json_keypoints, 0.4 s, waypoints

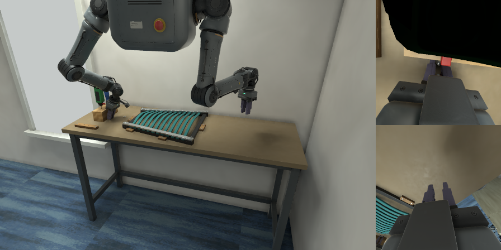R 301 -391 152, 0 0 -100, -61 -79 0, 23. L 286 479 17, 0 36 -93, 100 -1 0, 18. Base. Camera -970 -414 641, 87 25 -42, 27 -96 0
{"right": {"points": [300.7, -391.5, 272.0, 314.4, -374.2, 152.0, 287.7, -408.6, 152.0]}, "left": {"points": [285.4, 435.8, 129.0, 304.6, 479.1, 17.1, 266.7, 479.3, 17.2]}, "base": [0.0, 0.0, 0.000]}

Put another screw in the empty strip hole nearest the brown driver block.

{"right": {"points": [300.5, -391.3, 272.0, 314.3, -374.2, 152.1, 287.7, -408.5, 152.0]}, "left": {"points": [285.2, 435.8, 129.2, 295.5, 479.1, 17.4, 275.5, 479.2, 17.4]}, "base": [-0.1, -0.1, 0.000]}
